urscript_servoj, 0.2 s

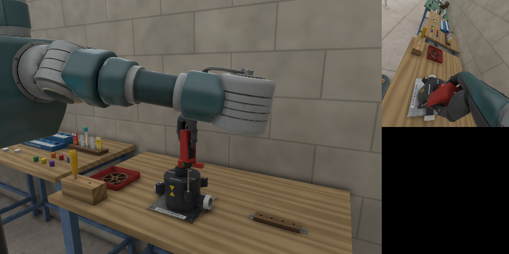R joints 56 75 -60 116 99 -59 -31, 445 -208 277, -1 -1 -100, 42 91 -1, 37, tips 16 20 124, 20 71 125, 4 72 125, -13 65 122, -28 68 109. Torso joints 841. Base. Camera -272 -641 538, 84 49 -24, 50 -86 -1
servoj([0.9725, 1.3112, -1.0388, 2.0330, 1.7272, -1.0272, -0.5359])
rq_move(157)
set_thumb([0.016, 0.020, 0.124])
set_index([0.020, 0.071, 0.125])
set_middle([0.004, 0.072, 0.125])
set_ring([-0.013, 0.065, 0.122])
set_little([-0.028, 0.068, 0.109])
set_torso([0.841])
set_base([0.000, 0.000, 0.0000])

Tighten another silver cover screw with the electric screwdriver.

servoj([0.9607, 1.3106, -1.0434, 2.0294, 1.7214, -1.0158, -0.5425])
rq_move(197)
set_thumb([0.016, 0.041, 0.119])
set_index([0.021, 0.060, 0.123])
set_middle([0.004, 0.063, 0.123])
set_ring([-0.013, 0.066, 0.122])
set_base([0.000, 0.000, 0.0002])
